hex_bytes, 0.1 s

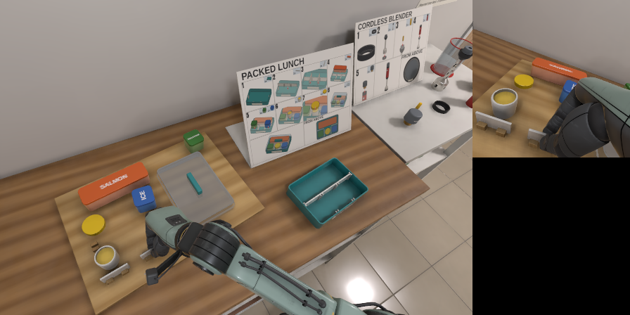R -148 678 219, -31 94 -14, -49 -3 87, 0, tips 19 44 149, 22 62 150, 8 52 83, -13 48 74. Camera 1605, 6 80 59, 100 -8 0

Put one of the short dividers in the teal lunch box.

827804791800800800FF78008008008008008008008017EE8008077E7
